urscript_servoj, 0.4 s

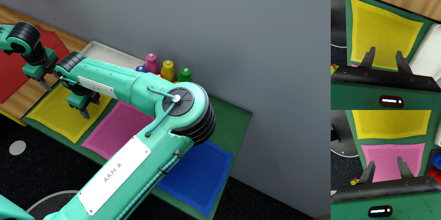R joints 109 20 -111 110 -77 71 -11, 489 -19 142, -2 0 -100, 100 10 -2, 55. L joints 83 46 -81 116 86 -94 -15, 516 181 141, 1 -2 -100, 100 10 1, 50. Torso joints 592. Base. Camera 224 -421 841, 47 21 -86, 46 -89 4
servoj([1.8959, 0.3454, -1.9332, 1.9131, -1.3390, 1.2445, -0.1972]) # right
rq_move(129) # right
servoj([1.4448, 0.7950, -1.4196, 2.0210, 1.5070, -1.6443, -0.2581]) # left
rq_move(138) # left
set_torso([0.592])
set_base([0.000, 0.000, 0.0000])

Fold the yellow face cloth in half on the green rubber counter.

servoj([1.8190, 0.1903, -1.9479, 1.7835, -1.3811, 1.2023, -0.0511]) # right
servoj([1.3676, 0.8980, -1.4506, 2.0451, 1.4342, -1.5845, -0.4369]) # left
set_base([0.000, 0.000, 0.0001])
